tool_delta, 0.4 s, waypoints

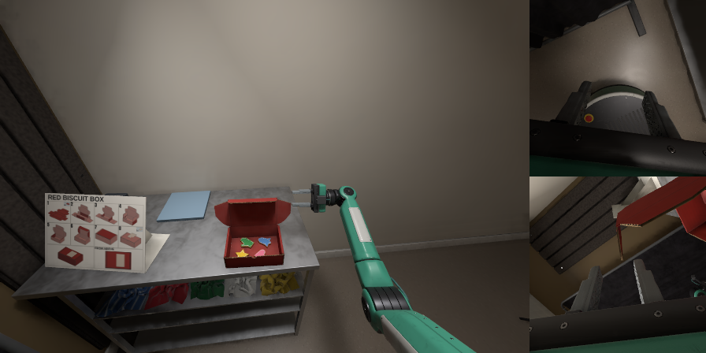R 123 453 568, -100 0 -4, 2 90 -43, 40. L -392 787 -51, -23 97 12, 48 0 88, 64. Base. Camera 1552, 0 52 85, 100 0 0

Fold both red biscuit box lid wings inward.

R503506500500500500500 L499500507
